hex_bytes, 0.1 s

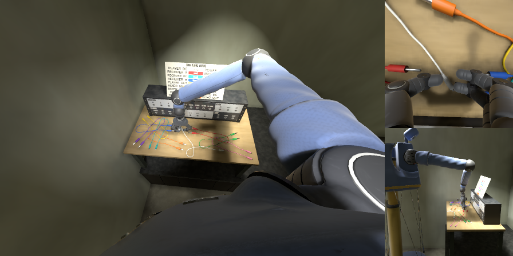R -81 858 621, 0 99 11, -100 -1 10, 23, tips 0 -23 159, 15 23 160, -15 21 160. Head -19 53. Camera 863, 1 80 60, 100 -1 0

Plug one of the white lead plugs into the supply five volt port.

800800800800800800D9E8008008008007E3806800800800800800
